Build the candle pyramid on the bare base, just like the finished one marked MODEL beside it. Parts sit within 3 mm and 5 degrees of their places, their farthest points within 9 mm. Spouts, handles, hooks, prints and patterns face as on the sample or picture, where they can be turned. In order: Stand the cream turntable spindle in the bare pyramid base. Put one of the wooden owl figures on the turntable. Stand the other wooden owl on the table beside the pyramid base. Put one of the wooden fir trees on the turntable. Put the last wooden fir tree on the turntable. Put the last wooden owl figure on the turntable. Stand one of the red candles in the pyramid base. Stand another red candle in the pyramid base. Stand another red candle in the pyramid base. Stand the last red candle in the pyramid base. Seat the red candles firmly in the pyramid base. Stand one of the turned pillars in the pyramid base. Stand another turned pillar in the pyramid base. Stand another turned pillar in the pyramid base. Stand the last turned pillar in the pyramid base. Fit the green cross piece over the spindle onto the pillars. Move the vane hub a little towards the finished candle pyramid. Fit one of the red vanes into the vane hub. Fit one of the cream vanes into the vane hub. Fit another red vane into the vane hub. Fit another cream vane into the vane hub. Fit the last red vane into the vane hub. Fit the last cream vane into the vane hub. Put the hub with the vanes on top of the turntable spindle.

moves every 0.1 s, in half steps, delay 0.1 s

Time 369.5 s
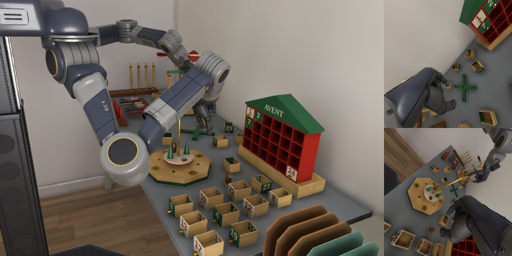C522 R514583463525597509467500594022t515521624i515573626m507543574r490540566l479539559e469573388 L501579555484594530412499453023t515480624i515426625m506457574r490460566l479461559e433525586

R536464471497534512500 L552498422510500503500e569502407
R534466473499534512500 L541498439508500503500
R534466473499534512500 L527500460
R534464473499534512500 L511500483502500500500
R534464473499534514500 L500500496
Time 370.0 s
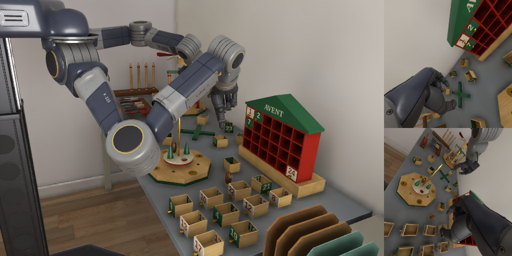C522 R524574454514599500499500600022t515521624i515573626m507543574r490540566l479539559e473565386 L514579537479591537412499452023t515480624i515426625m506457574r490460566l479461559e449525565

R534464473501534512500
R532466472503532510500
R524474476501526508500
R515482485502518506500
R506490494
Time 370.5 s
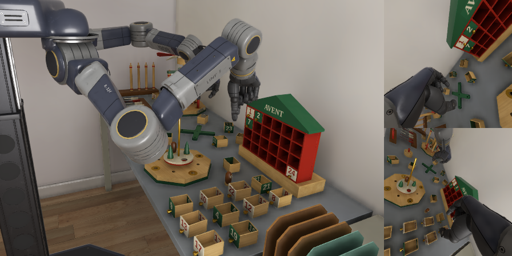C522 R533565447502600499529500596022t515521624i515573626m507543574r490540566l479539559e477558385 L515579536480591537412500452023t515480624i515426625m506457574r490460566l479461559e449525563

R500496500500502500500
hold
hold
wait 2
R496500504 L496498504
hold
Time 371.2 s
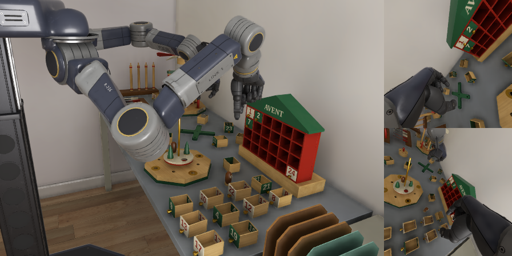C522 R535564446501600500533500594022t515521624i515573626m507543574r490540566l479539559e477557385 L515579536480591537412500452023t515480624i515426625m506457574r490460566l479461559e449525564

hold
hold
hold
B500498501
B499493502
B498485505
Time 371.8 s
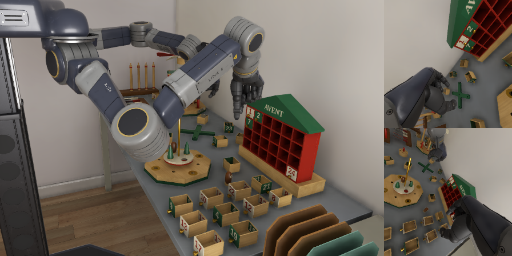C522 R534565446501600500533500594022t515521624i515573626m507543574r490540566l479539559e477557384 L515579536480591537412500452023t515480624i515426625m506457574r490460566l479461559e449525564

B497477508
B496470511
B496463513
B495457515
B495452516
